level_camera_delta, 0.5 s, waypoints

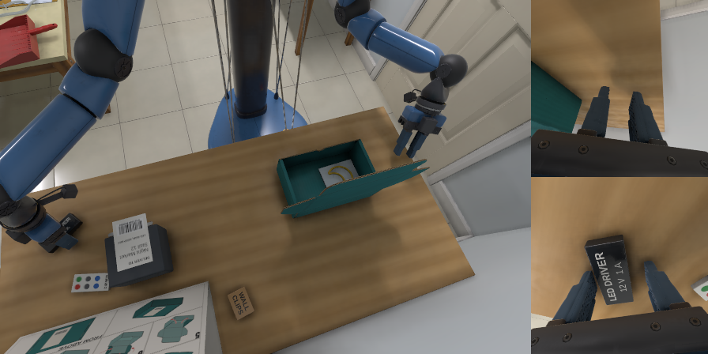R -474 681 94, -10 98 -14, 82 0 -57, 63. L 440 653 335, -13 81 -57, 98 4 -17, 28. Base. Camera 699, 5 93 35, 100 -6 0

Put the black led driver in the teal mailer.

R500502500500500500460 L500499500500499499500 B500500500
